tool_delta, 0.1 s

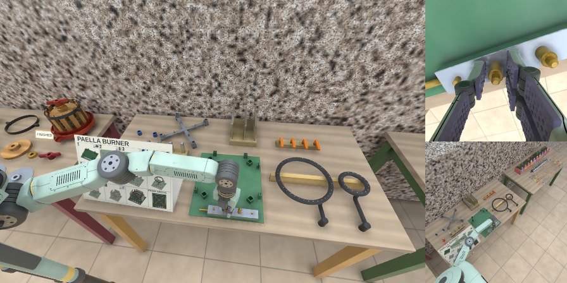R 31 736 334, 0 100 0, 90 0 -45, 24. Base. Camera 785, -2 72 70, 100 3 0

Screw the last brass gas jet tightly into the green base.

R500500500500500443500 B500500500
